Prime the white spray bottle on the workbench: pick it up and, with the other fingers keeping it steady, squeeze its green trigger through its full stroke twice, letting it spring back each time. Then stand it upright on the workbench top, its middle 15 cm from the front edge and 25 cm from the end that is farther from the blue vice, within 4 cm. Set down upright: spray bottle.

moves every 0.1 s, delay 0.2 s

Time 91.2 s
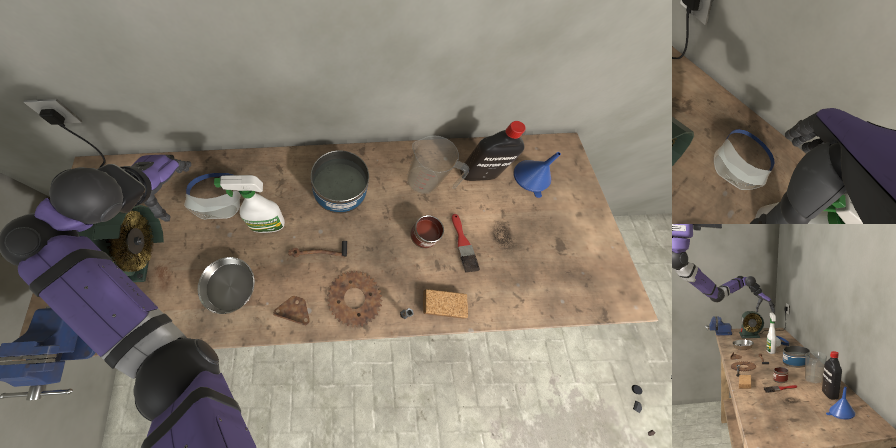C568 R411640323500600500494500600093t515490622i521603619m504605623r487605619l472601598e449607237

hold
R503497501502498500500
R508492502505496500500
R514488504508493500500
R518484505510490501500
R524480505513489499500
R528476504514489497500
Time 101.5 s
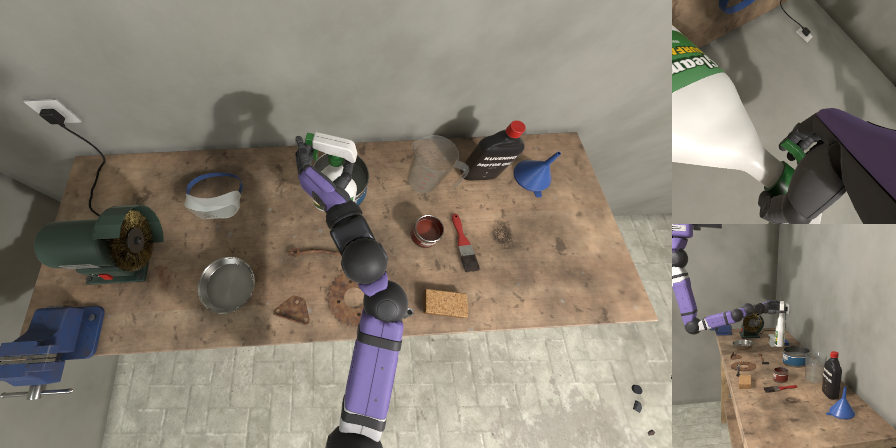C568 R500622337526499597403500526051t517514621i521582623m505578623r488578620l472600599e508643205

R557499503500509500500
R557498502500509500500
R557499501499509500500
R557498500499509500500
R557499498500509500500
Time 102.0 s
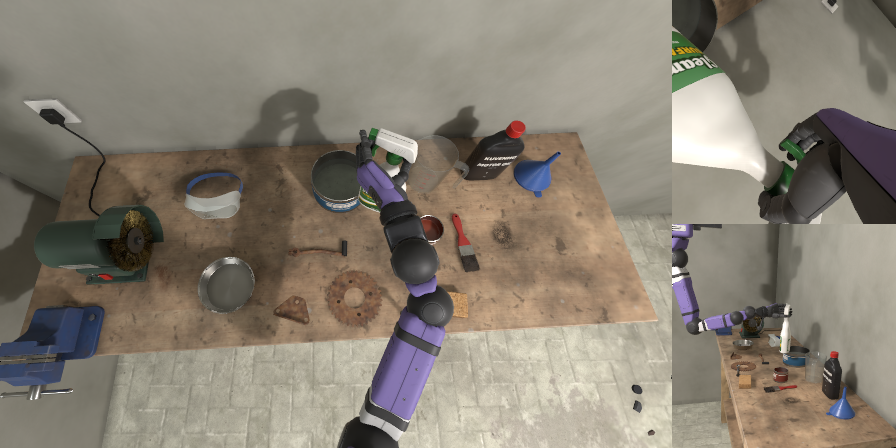C568 R530622338541499591409500541051t517514621i521582623m505578623r488578620l472600599e514642208

R556498497500509499500
R556498496500509499500
R557498495499509500500
R557499493499508500500
R556498491499508500500
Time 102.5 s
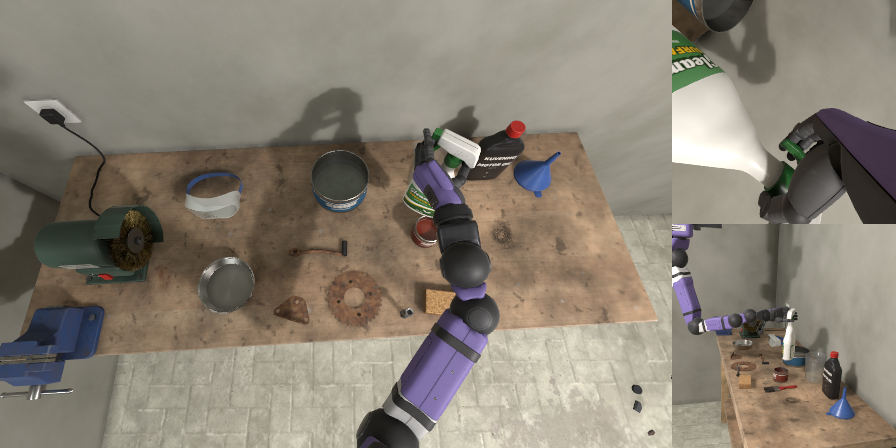C568 R559622336554499584416500554051t517514621i521582623m505578623r488578620l472600599e521640210

R556499489500508500500
R555500488500508500500
R555503487499508500500
R554505485499508500500
R554508484500508500500
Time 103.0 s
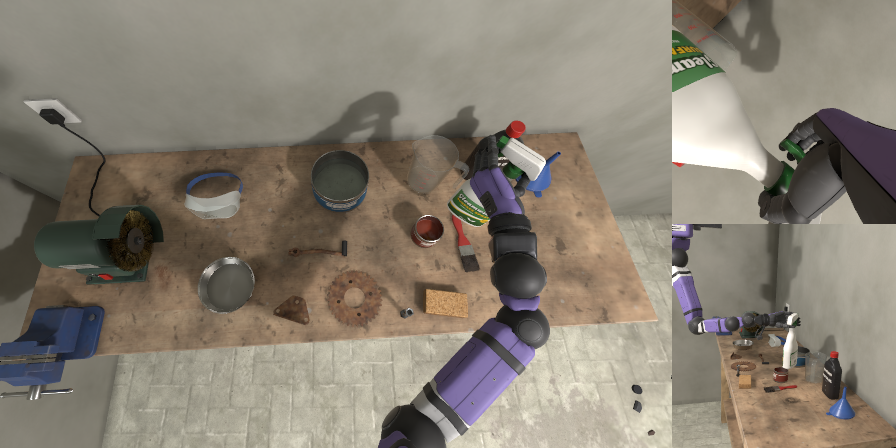C568 R588622331565499576424500565051t517514621i521582623m505578623r488578620l472600599e531637212

R553511482500508500500
R551512481499508500500
R550513479499507500500
R550513477499507500500
R550512475500507500500
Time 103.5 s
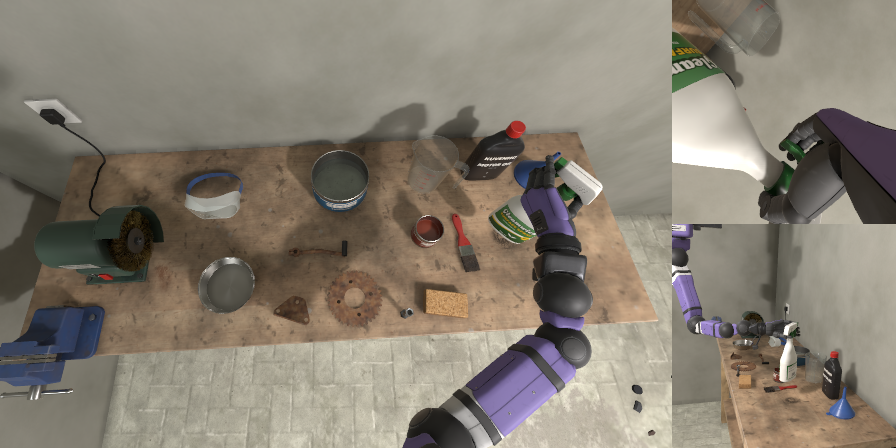C568 R616628321575499566434500575051t517514621i521582623m505578623r488578620l472600599e540634212

R549511474500507500500
R546509474499507500500
R542506475499506500500
R534503479499505500500
R528501483499505500500
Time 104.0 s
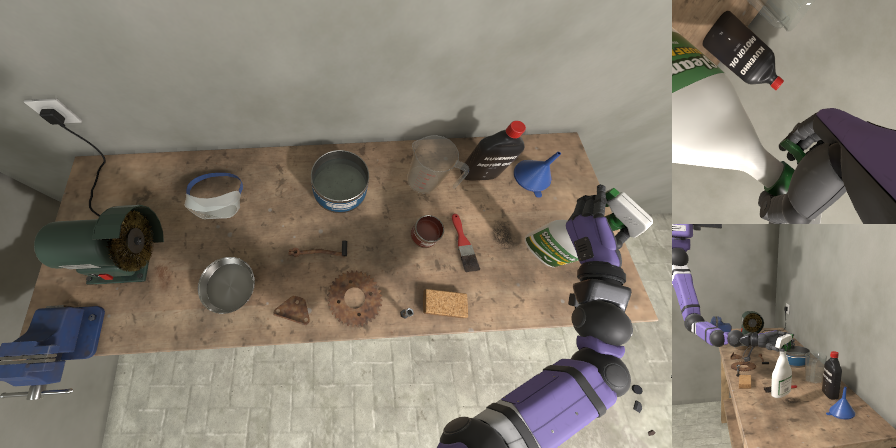C568 R640634307582499557443500582051t517514621i521582623m505578623r488577620l472600599e551629209

R519500487
R513499491500502500500
R508499495
hold
R502498500499501501500
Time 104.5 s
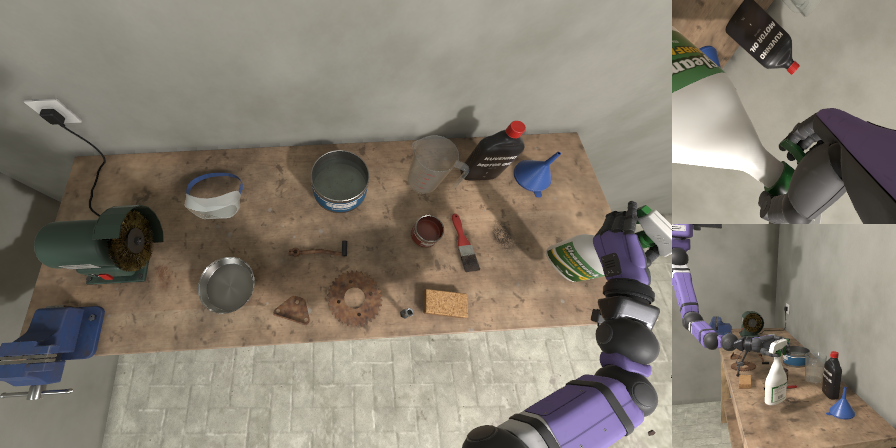C568 R652636300585499552448500585051t517514621i521582623m505578623r488577620l472600599e557625207

hold
R500498501
hold
hold
hold
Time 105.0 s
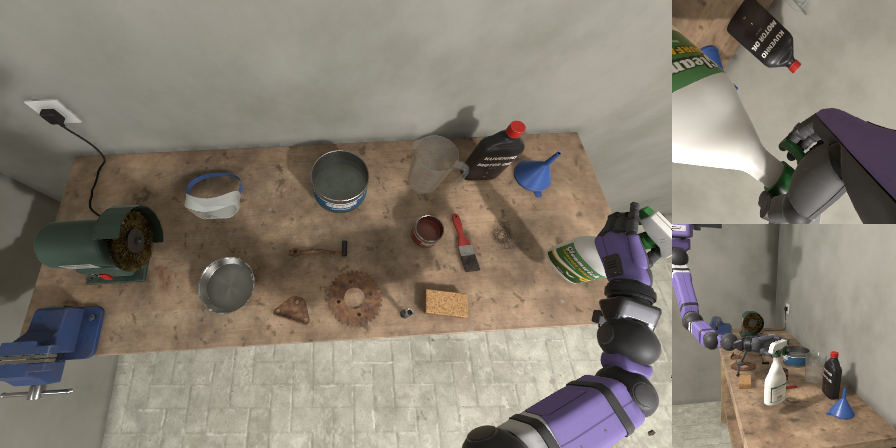C568 R652636299586500551449500586051t517514621i521582623m505578623r488577620l472600599e557625207

hold
R502498501
hold
hold
hold
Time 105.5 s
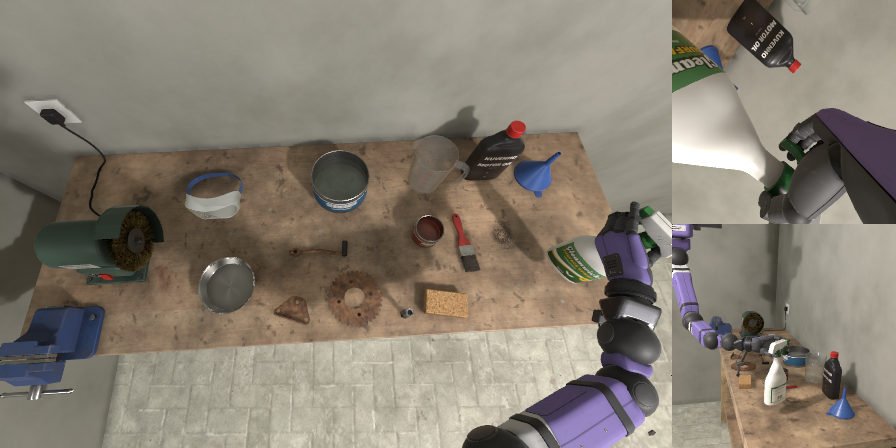C568 R652636300586500551449500586051t517514621i521582623m505578623r488577620l472600599e557625207

Rt494508499i500496500m500497499r500498499
Rt496521496i500490500m500495499r500497499l500499501
Rt498533491i500483499m500491498r500495499
Rt499535489i499481499m500490498l500498501
Rt499532489i499483498m500489498r500494499
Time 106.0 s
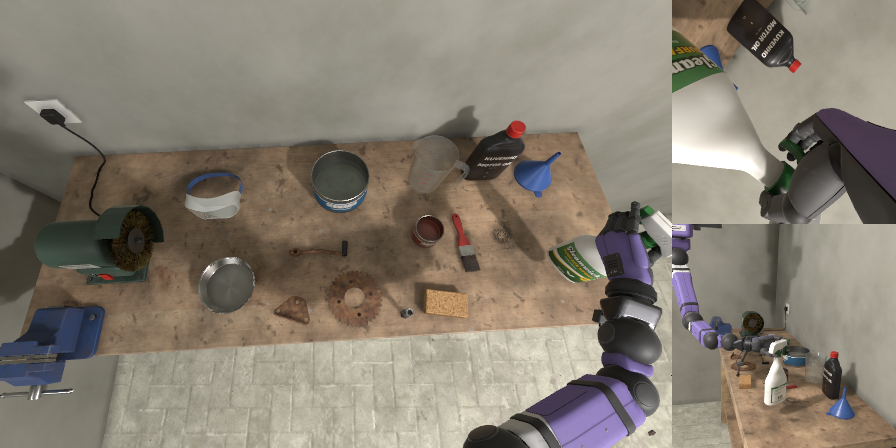C568 R652636299586500551449500586046t516517621i522580623m505577622r489577619l472599600e558625208

Rt498530489i499488498m500489498r500492499l501497501
Rl502498501
Rm500491498l502499500
hold
Rl501497501
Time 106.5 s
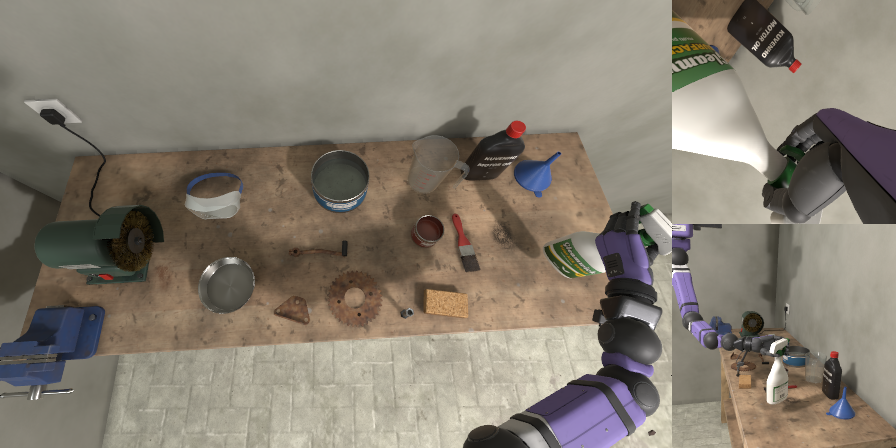C568 R652635300586500551449501586034t517523621i522572623m505573622r488577619l471600600e558625208

Rt497525491i499492499m500492498r500495499l501499501
Rt495517495i500498500m500495499r500497500l501500500
Rt494509497i500502500m500497499r500498500l501502499
Rt493505498i500503500m500498499r500498500l501500500
Rt495503499i500501500m500497500l499500500
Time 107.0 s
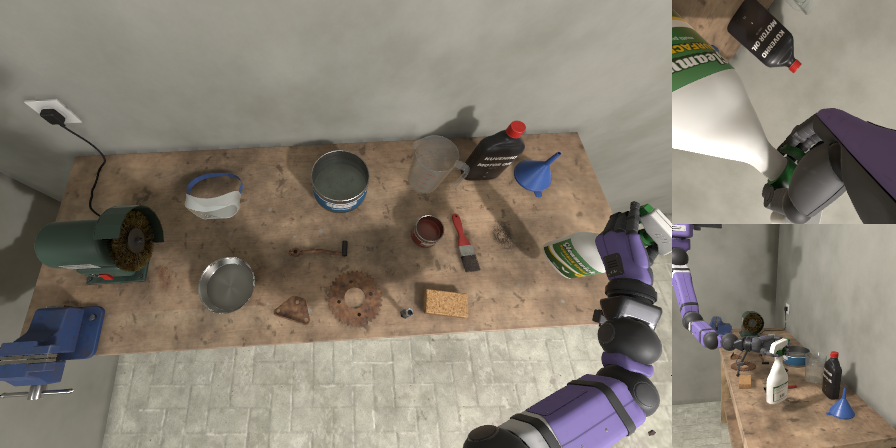C568 R652636300586500551449501586037t517522621i522574623m505574623r488578619l472600599e558625208

Rt496504499m500497500
Rt498504500i499498500m500498500
Rt498504500r499500500
Rt498504500
Rt498504499
